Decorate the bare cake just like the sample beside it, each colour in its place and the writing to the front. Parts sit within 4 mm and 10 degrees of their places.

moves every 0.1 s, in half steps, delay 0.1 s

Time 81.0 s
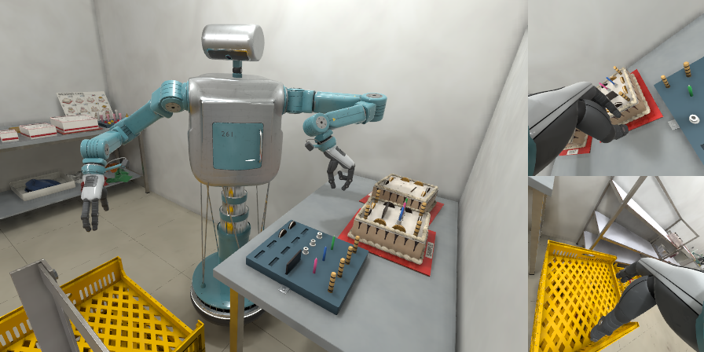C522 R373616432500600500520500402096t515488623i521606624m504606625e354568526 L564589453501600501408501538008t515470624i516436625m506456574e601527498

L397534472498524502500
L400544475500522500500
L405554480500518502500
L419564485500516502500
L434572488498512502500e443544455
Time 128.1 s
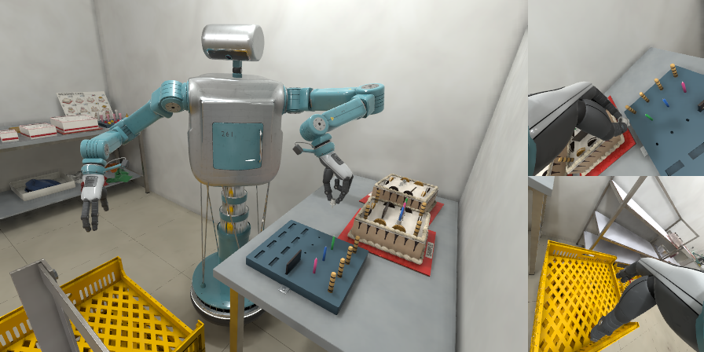C522 R373616432500600500520500402096t515488623i521606624m504606625e354568526 L563584431500600500420500560001t515465624i516441626m507455564e599517495

L584478573500504500500t501490497i502511496e554514623
L586484573e543528630
L586486573502502500500e532534632
L586490575502504500500
L586492575
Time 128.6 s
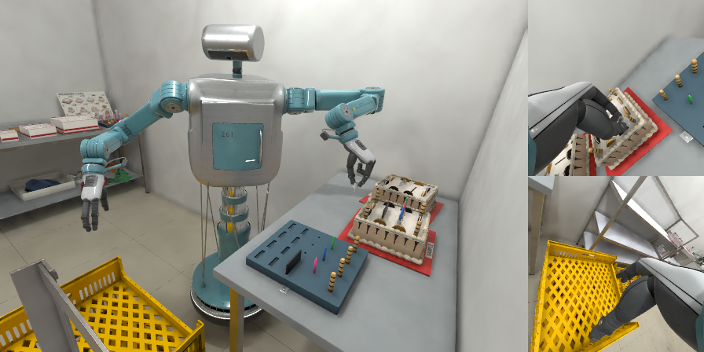C522 R373616432500600500520500402096t515488623i521606624m504606625e354568526 L586579451500600500422500563001t515464624i516441625m507455563e609524530

L586496575500502500500
L586496575500504500500
L588498575e464558613
L588500575502502500500e459554593
L586504575502504500500e455546584
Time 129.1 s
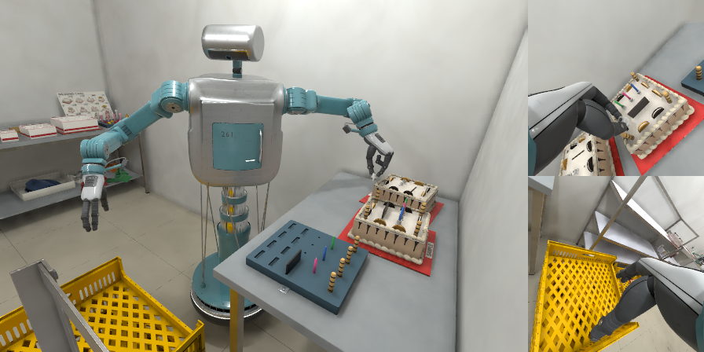C522 R373616432500600500520500402096t515488623i521606624m504606625e354568526 L609578471499600500424500565001t515464624i516441625m507455563e602539562

L586506575e456536569
L586508575500502498500
L586512573500504498500
L586518573e467516538
L584524573502502500500e474514528
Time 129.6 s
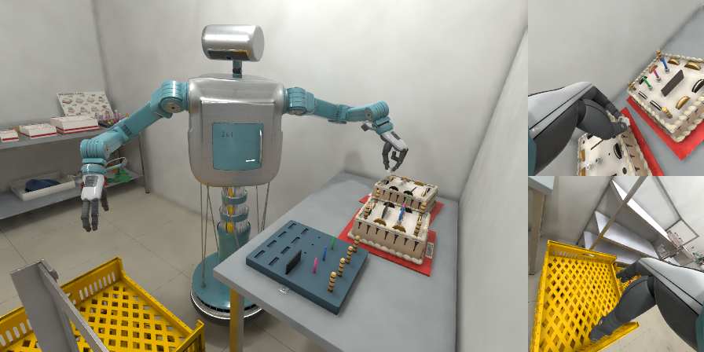C522 R373616432500600500520500402096t515488623i521606624m504606625e354568526 L634581493500600500426500568001t515464624i516441625m507455563e591546577

L579534568e482510518
L574544563500502500500e485512514
L558554550500502498500
L543558536t502490497i501510497m500499499
L526554523
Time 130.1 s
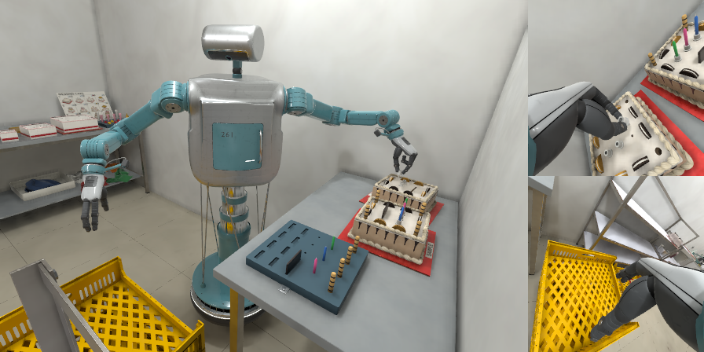C522 R373616432500600500520500402096t515488623i521606624m504606625e354568526 L651593508500600500427500569001t515464624i516441625m507455563e587549580

L513546511t502491497i501509497
L503534503t501494498i501506498
L500518500t501496499i501504499m500501502
Lm500501503
hold
